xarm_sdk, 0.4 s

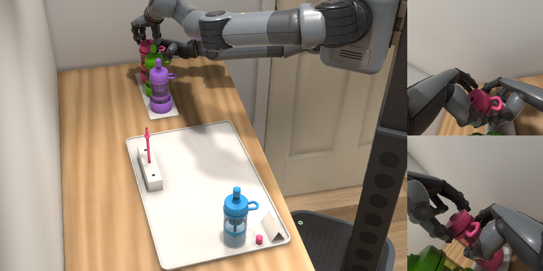R 719 -33 89, 51 82 -25, 85 -53 0, 50, tips 17 12 124, 26 78 125, 6 78 124, -14 43 57. L 721 -29 148, 0 0 -100, -90 43 0, 62, tips 17 -7 124, 27 -85 125, 6 -85 125, -13 -40 61. Camera -85 1511 1183, 28 -72 -64, -93 -37 0
right.set_servo_cartesian([719.2, -32.6, 88.7, -179.4, -75.5, 57.4])
right.set_gripper_position(442)
right.move_thumb(16.6, 11.6, 123.9)
right.move_index(26.4, 78.0, 124.7)
right.move_middle(5.6, 78.1, 124.4)
right.move_ring(-13.6, 42.9, 56.7)
left.set_servo_cartesian([721.0, -29.1, 148.3, 179.9, 0.1, -115.6])
left.set_gripper_position(549)
left.move_thumb(16.9, -6.6, 123.6)
left.move_index(27.1, -85.2, 124.8)
left.move_middle(5.6, -85.0, 124.6)
left.move_ring(-13.2, -40.1, 60.8)

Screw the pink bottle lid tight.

right.set_servo_cartesian([719.5, -32.6, 88.4, -179.5, -75.6, 57.5])
right.set_gripper_position(309)
right.move_thumb(19.4, 41.8, 118.4)
right.move_index(26.4, 63.4, 122.0)
right.move_middle(5.6, 62.4, 120.1)
right.move_ring(-13.5, 43.0, 56.7)
left.set_servo_cartesian([723.1, -29.8, 148.0, 180.0, -0.2, -74.7])
left.set_gripper_position(537)
left.move_thumb(16.9, -8.6, 123.6)
left.move_index(27.3, -84.9, 124.8)
left.move_middle(5.6, -84.4, 124.7)
left.move_ring(-13.2, -40.2, 65.8)
